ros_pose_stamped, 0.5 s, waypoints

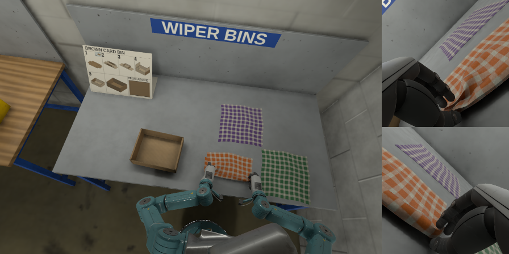R 452 -115 845, 30 0 -95, 95 1 30, 16, tips 15 31 125, 21 62 125, 4 62 125. L 451 119 844, 31 0 -95, -95 -1 -31, 16, tips 15 -31 124, 21 -62 125, 4 -63 125. Base. Camera 141 211 1978, 44 6 -90, 22 -98 5
right_pose: {position: {x: 0.4523, y: -0.1148, z: 0.8451}, orientation: {x: 0.696, y: 0.701, z: 0.109, w: 0.108}}
right_gripper: {position: 0.0159}
right_thumb: {thumb_x: 0.0149, thumb_y: 0.0314, thumb_z: 0.1247}
right_index: {index_x: 0.0213, index_y: 0.0623, index_z: 0.1252}
right_middle: {middle_x: 0.0041, middle_y: 0.0622, middle_z: 0.1251}
left_pose: {position: {x: 0.4509, y: 0.1188, z: 0.8443}, orientation: {x: -0.702, y: 0.695, z: -0.110, w: 0.110}}
left_gripper: {position: 0.0165}
left_thumb: {thumb_x: 0.0153, thumb_y: -0.0310, thumb_z: 0.1245}
left_index: {index_x: 0.0212, index_y: -0.0622, index_z: 0.1255}
left_middle: {middle_x: 0.0042, middle_y: -0.0627, middle_z: 0.1250}
base: {forward: 0.0000, left: 0.0000, turn_left: 0.000}

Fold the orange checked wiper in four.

right_pose: {position: {x: 0.4447, y: -0.1150, z: 0.8554}, orientation: {x: 0.696, y: 0.701, z: 0.110, w: 0.108}}
right_gripper: {position: 0.0301}
right_thumb: {thumb_x: 0.0149, thumb_y: 0.0237, thumb_z: 0.1247}
right_index: {index_x: 0.0213, index_y: 0.0701, index_z: 0.1252}
right_middle: {middle_x: 0.0041, middle_y: 0.0699, middle_z: 0.1252}
left_pose: {position: {x: 0.4438, y: 0.1191, z: 0.8546}, orientation: {x: -0.702, y: 0.695, z: -0.110, w: 0.110}}
left_gripper: {position: 0.0302}
left_thumb: {thumb_x: 0.0152, thumb_y: -0.0232, thumb_z: 0.1244}
left_index: {index_x: 0.0212, index_y: -0.0701, index_z: 0.1254}
left_middle: {middle_x: 0.0042, middle_y: -0.0702, middle_z: 0.1250}
base: {forward: 0.0000, left: 0.0001, turn_left: 0.000}
